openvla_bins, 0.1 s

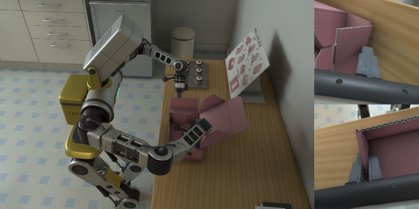R 92 224 1359, -48 62 61, 5 -68 73, 9. L 117 -2 1614, -5 99 14, 2 -14 99, 0. Base. Camera 1140, -1 -73 -68

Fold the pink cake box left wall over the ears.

128 128 128 128 128 128 13 127 126 121 130 124 134 74 128 128 128
